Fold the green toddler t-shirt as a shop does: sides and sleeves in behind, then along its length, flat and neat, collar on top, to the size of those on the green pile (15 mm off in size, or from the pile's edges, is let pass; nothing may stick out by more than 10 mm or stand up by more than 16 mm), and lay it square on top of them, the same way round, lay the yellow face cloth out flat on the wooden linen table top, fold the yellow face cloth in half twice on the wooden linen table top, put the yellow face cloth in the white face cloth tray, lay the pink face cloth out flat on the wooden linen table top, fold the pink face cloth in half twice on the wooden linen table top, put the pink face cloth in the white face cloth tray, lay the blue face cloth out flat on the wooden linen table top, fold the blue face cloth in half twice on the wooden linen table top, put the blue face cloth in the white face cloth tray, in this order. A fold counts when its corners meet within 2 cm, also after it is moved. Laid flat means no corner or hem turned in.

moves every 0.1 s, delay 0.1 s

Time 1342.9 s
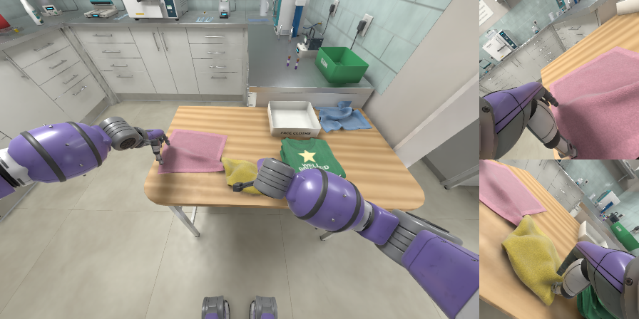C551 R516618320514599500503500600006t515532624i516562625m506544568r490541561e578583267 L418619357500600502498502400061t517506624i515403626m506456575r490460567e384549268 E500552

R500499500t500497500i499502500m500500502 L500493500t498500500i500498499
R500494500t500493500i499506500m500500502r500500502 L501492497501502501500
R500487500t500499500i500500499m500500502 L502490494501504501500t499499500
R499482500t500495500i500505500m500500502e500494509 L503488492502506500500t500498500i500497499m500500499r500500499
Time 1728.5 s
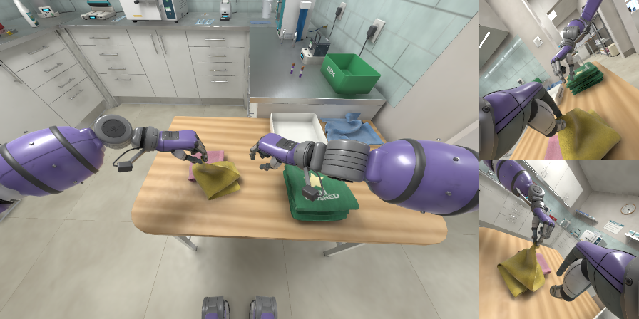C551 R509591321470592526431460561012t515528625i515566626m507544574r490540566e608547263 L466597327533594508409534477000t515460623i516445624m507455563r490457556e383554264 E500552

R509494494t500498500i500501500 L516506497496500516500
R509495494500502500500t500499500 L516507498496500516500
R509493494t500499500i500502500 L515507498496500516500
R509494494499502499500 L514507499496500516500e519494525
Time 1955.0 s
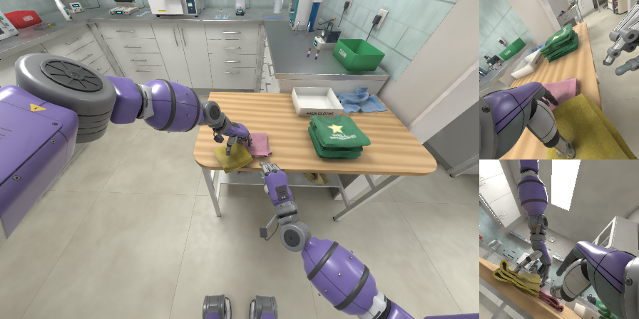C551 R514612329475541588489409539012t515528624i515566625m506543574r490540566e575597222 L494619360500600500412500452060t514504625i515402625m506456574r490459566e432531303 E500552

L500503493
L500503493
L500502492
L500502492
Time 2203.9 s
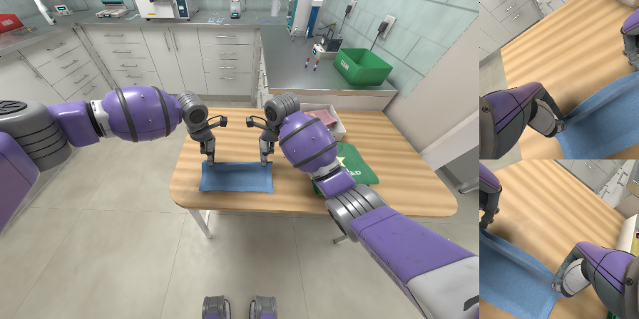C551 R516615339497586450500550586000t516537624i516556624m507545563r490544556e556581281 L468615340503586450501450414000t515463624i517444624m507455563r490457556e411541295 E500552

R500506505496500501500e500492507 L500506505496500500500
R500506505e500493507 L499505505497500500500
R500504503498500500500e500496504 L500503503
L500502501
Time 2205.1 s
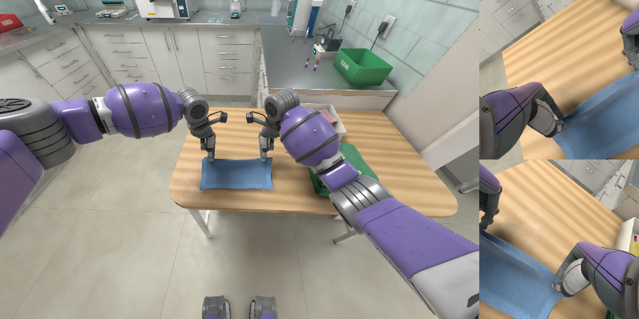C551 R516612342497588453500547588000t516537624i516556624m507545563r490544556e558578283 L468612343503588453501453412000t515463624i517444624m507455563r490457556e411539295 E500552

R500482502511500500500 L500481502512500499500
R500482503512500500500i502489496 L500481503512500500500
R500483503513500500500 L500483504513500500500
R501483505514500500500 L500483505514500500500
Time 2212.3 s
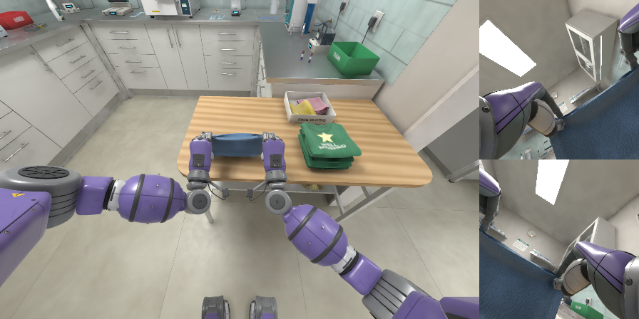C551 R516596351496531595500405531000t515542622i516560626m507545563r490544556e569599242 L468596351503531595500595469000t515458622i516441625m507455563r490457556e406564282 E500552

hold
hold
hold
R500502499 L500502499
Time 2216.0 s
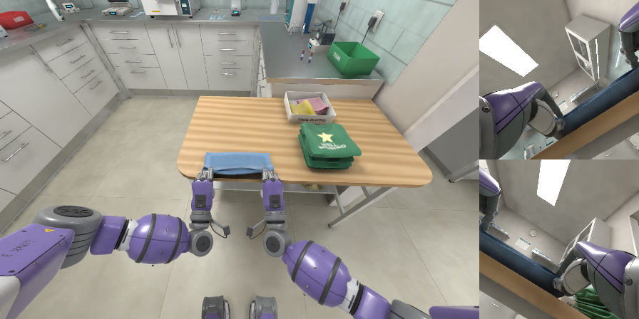C551 R516618330496531595500405531000t515542622i516560626m507545563r490544556e571599230 L469618330502531595500595469000t515458622i516441625m507455563r490457556e410581270 E500552

R500502502 L500503502
R500502502 L500502502
R500501502 L500500502
R500499501t501510497 L500498501
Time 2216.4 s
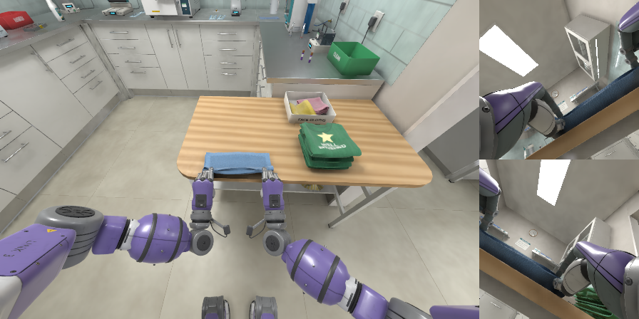C551 R516619330496531595500405531000t515542622i516560626m507545563r490544556e570600231 L469619331502531595500595469000t515458622i516441625m507455563r490457556e411581270 E500552

R500497501t501506499i502488496m500500502r500499502 L500498501t501495499i501512496m499500502r500500502
R500497501t500497501i500496499m500500504r500499505 L499497501t501503501i500504499m499501507r500501505
R500498501t500491502i499501500m500499509r500496508 L499497501t500509502i499499500r500501505
R500497501t500491501r500498508 L500497501t500509502i499498500m500501508r500501506
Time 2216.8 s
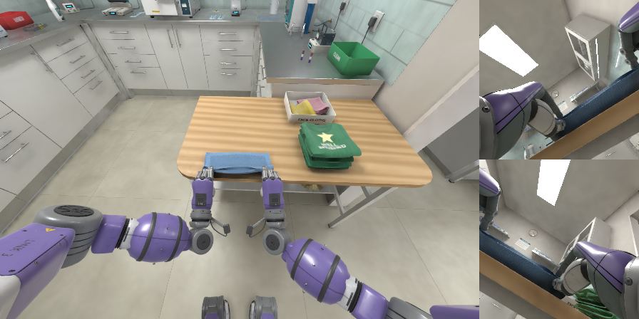C551 R516618331496531595500405531000t515538624i516560626m507544568r490541560e570599231 L468618332502531595500595469000t515462623i516441625m506457568r490458560e410580270 E500552

R500497501t500490501i499505500 Lt500510501i499495500r500501505
R500497501t500496500i500502500m499500502 L500498501t500504501i500497500r500501504
Rt500495500i500505500m499500502r500500501 L500497501t500505500i500495500m500499502
R500498500 L500497500i500497500
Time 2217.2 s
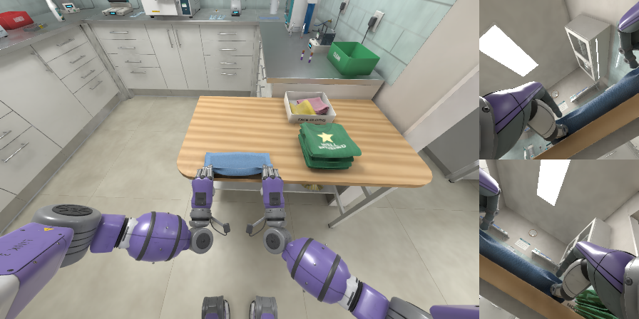C551 R516617331496531595500405531009t515530624i516563626m506544573r490541566e571599231 L468617332502531595500595469009t515471625i515437625m506457573r490459565e410580270 E500552

R500499496t500498500i499503500m500500501 L500499496t500502500
R500500493t500499500 L500500493t500501500i499499500
R500501490 L500501490
R501500490i500501500 L500500490i500499500
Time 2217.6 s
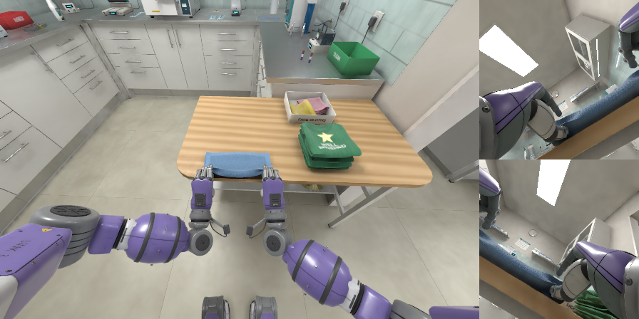C551 R516617329496531595500405531013t515527624i515566626m506544574r490540566e571599230 L469617330502531595500595469013t515473625i515434625m506456574r490460566e409580270 E500552

R501500490 L500501490
R500501491 L500501491t500501500i500499500
R500501490 L500501490e497504492
R500499491499500500500t500499500i500501500 L500499491499500500500e495503490
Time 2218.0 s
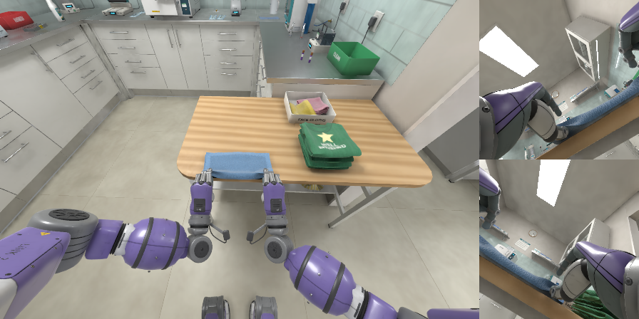C551 R516617325496531595500405531013t515527624i515567626m506544574r490540566e572599227 L469617326502531595500595469014t515473625i515433625m506456574r490460566e408581268 E500552

R500493494496501500500 L500493493495500500500i500499500
R500487497492501500500 L500486497491499500500
R500483499489501499500 L500482499489499500500
R500482499488501499500t500499500 L500482500489499500500i500499500
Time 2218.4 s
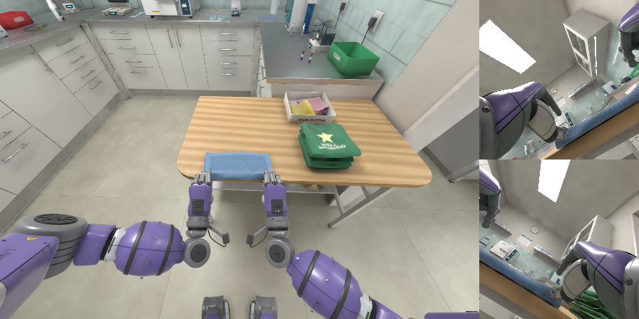C551 R517614323497538592500408538014t515526624i515567626m506544574r490540566e574598224 L468614324501539592501592461015t515474625i515433625m506456574r490460566e405580266 E500552

R500482499489502499500 L500482500489499500500
R499482499489502500500 L500483500489499501500
R499488499493501500500 L501489499t500501500
L501496499497500500500
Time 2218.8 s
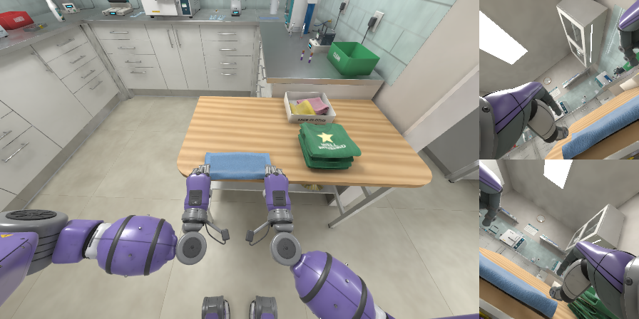C551 R516607323499553585500415553015t515525624i515567626m506544574r490540566e573598218 L469607323500553585500585447015t515474625i515432625m506456574r490460566e399575266 E500552

hold
hold
R502499500499499500500 L499497501499502501500i500499500
R504498500498498499500 L499494502497505501500t501501500i500498500e491488504
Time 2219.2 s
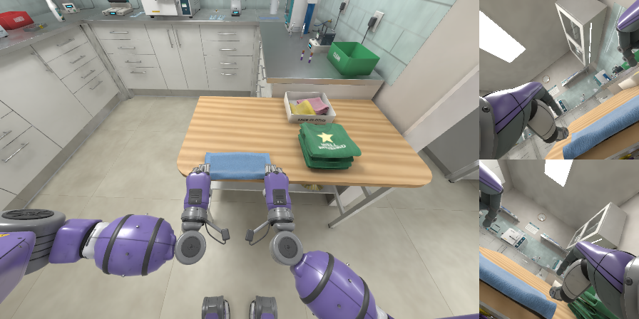C551 R516607322499553585500415553015t515525624i515567626m506544574r490540566e573598218 L469607323500554584500584446016t514475625i515432625m506456574r490460566e399575266 E500552

R505496500496497499500 L500492502495507502500
R505496500496497499500 L501491502493508502500t500502500i499498500
R506495500495496500500 L501491502493508502500
R507495500495496499500 L501490503492509502500t500502500i500498500
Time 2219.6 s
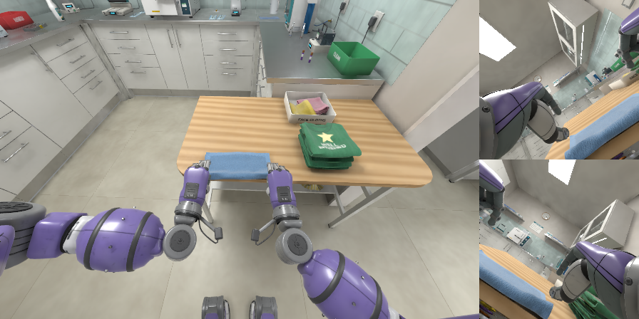C551 R518606322497557582497418557015t515525624i515567626m506544574r490540566e577596218 L469604324506560580493580440018t515476625i515430625m506456574r490460566e394569267 E500552

R507494500495496499500 L501490504492510503500t500502500
R507494500494496499500 L502489504491510503500t500502500i500498500
R508494500494495499500 L502490504491511503500t500502500
R508494501494495499500 L503490505490512503500t500502500i500498500
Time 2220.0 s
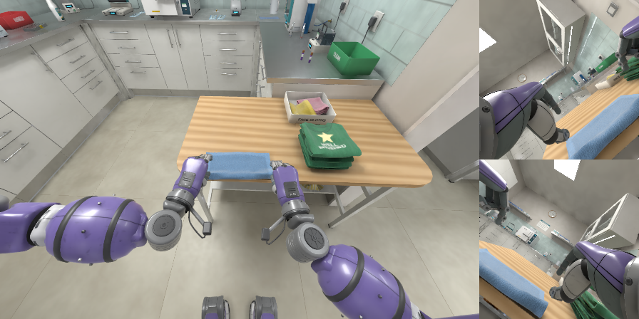C551 R521604322492564576492423564015t515525624i515567626m506544574r490540566e583593220 L470600325514569571481572433021t515478625i515428625m506456574r490460566e388560267 E500552

R508494501493495499500 L503491506490512503500t500502500i500498500
R508494501493495499500 L504491506489512503500t500502500e490472502
R508494502493494499500 L504493507489513503500t500502500i499498500e492472503
R508494502492494499500 L505494507489514504500t500502500
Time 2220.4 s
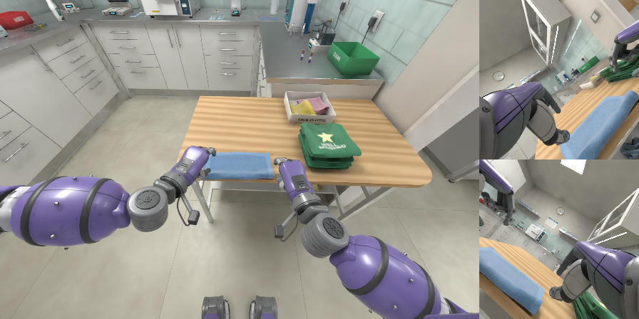C551 R525601322487572569485430570015t515525624i515567626m506544574r490540566e594585225 L472597327523581555464559428025t515481624i515426625m506456574r490460566e383547267 E500552

R508495502492494499500 L505496508488514504500t500503500i500497500
R507495502492494499500 L505496508489514504500i500498500
R507495503493494498500 L506497508491514505500t500503500i500497500
R507495503493494497500i499501500 L507499508493515507500
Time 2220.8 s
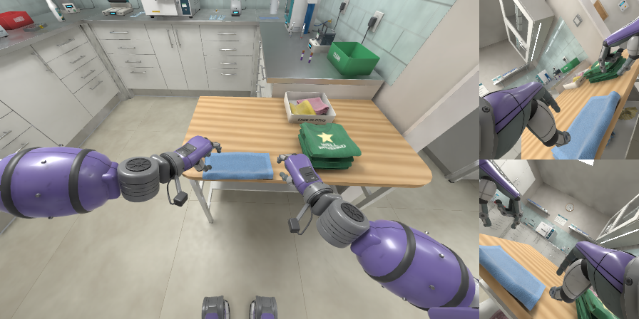C551 R527600323484578560479438576015t515525624i515567626m506544574r490540566e601578230 L474596329526588539448547428029t515483624i515423626m506456574r490460566e382540269 E500552

R508496504494493497500 L509500508494515508500t500503500i500497500
R508496505494493497500i500501500 L509501509495515508500
R507497505494493497500 L510501509495515508500t500503500i500497500
R507496506494494497500 L510502510495515508500
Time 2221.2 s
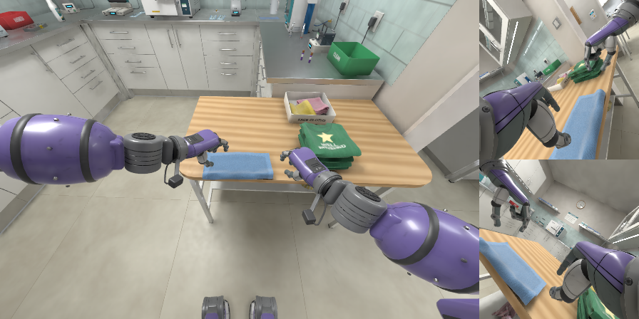C551 R530598324482584551469446578015t515525624i515568626m506544574r490540566e608568236 L478596332523594527430535438033t514486624i515420625m506456574r490460566e386530276 E500552

R507496507494494497500 L510502510495515509500t500503500i500497500
R507497508494494498500 L510503510495514508500
R507497508494493498500 L511503511495514508500t500503500i500497500
R506497508494494498500 L511504511495513507500t501503500
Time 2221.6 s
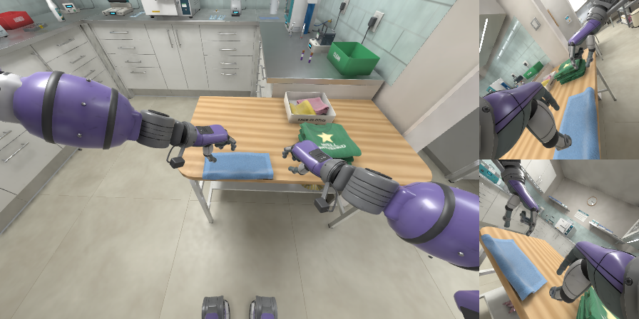C551 R533597327481589542460454579015t515525624i515568626m506544574r490540566e611560241 L482598336517597516415522453038t514489625i515417625m506456574r490460566e398514287 E500552

R505497508495495498500 L510504510496512507500t501503500i500498500
R505498508495495498500t500499500 L510504509497511506500e535488514
R505498507495495498500 L510505509497511506500t500502500i500498500e530496512
R505498507496495498500 L510507509496510506500t500502500e525504511
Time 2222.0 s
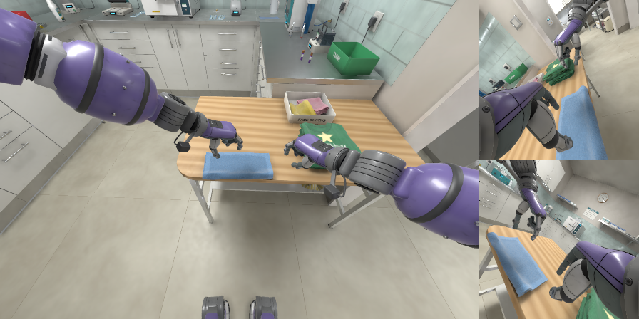C551 R535597330481592534453461579016t515525624i515568626m506544574r490540566e613554246 L485599339510599508406512467042t515492625i515415625m506456574r490460566e415504295 E500552

R504498507496495498500 L510507509496510506500t500502500i500498500e524505510
R504499507496496498500 L509507507497509505500t500502500i500498500
R503497507497497498500 L508503507498508504500
R502501505497497499500 L506507505497507504500
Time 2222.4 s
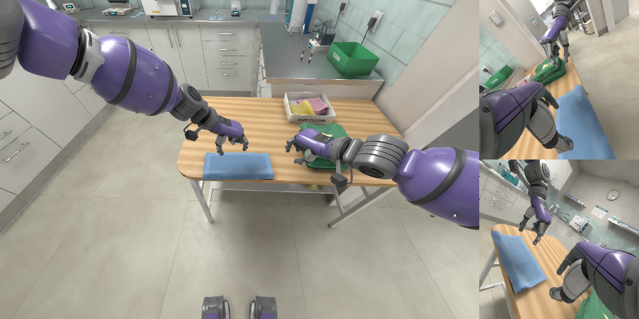C551 R537596332482595527446467578016t515525624i515568626m506544574r490540566e613550250 L489603343502600502402503481045t515494625i515412626m506456574r490460566e427506300 E500552

L505503504
R501500501499499500500 L503501502500502501500
R500500500 L500500500
L499500500500500500500
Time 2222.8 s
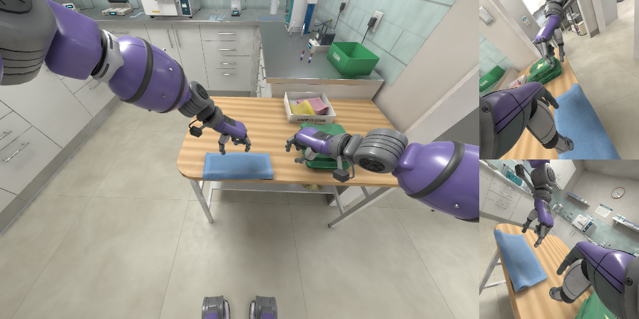C551 R537596333482595525445469577016t515525624i515568626m506544574r490540566e613549251 L491603344500600501401500486046t515494625i515412626m506456574r490460566e431507301 E500552

hold
hold
L502504500500501500500
L503508499500503500500e500512503
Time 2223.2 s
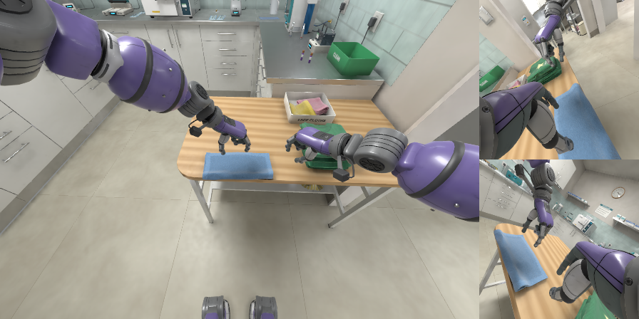C551 R537596333482595525445469577016t515525624i515568626m506544574r490540566e613549251 L491604344500600500401500486046t515494625i515412626m506456574r490460566e431507301 E500552

L504514499500505500500e499518504
L504516500500506500500e499521504
L504519500500507500500e499525504
L503520500500507500500e498526503
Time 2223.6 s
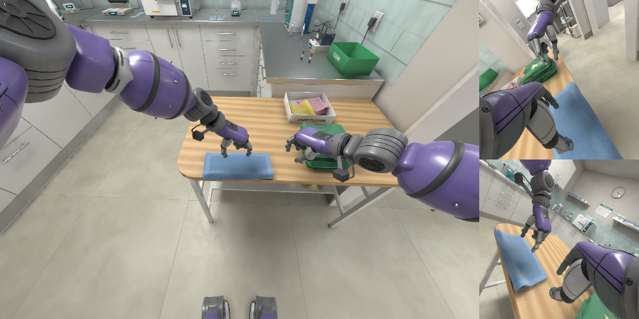C551 R537596333482595525445469577016t515525624i515568626m506544574r490540566e613549251 L492610344500600500400500494046t515494625i515412626m506456574r490460566e431515302 E500552

L502520500500506500500e498526502
L501519499500504500500e497524501
L500516500500502500500
L499515500
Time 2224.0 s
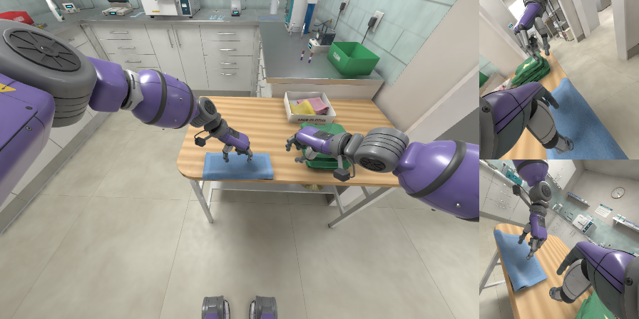C551 R537596333482595525445469577016t515525624i515568626m506544574r490540566e613549251 L493618343500600500400500500046t515494625i515412626m506456574r490460566e430525303 E500552

L500508500
L500503500
hold
hold
hold
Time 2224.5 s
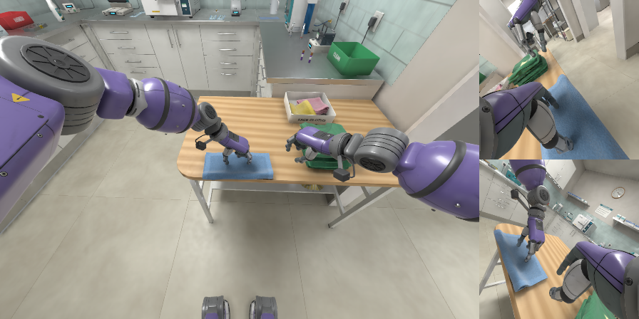C551 R537596333482595525445469577016t515525624i515568626m506544574r490540566e613549251 L493620343500600500400500501046t515494625i515412626m506456574r490460566e430527303 E500552

L500501500
hold
L500502500
hold
hold
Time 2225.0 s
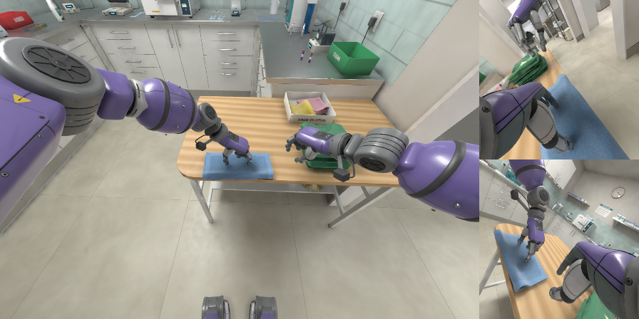C551 R537596333482595525445469577016t515525624i515568626m506544574r490540566e613549251 L493620343500600500400500501046t515494625i515412625m506456574r490460566e431527303 E500552

L501501500
hold
L500502500t500499500i501501500
Lt500497500i501503500
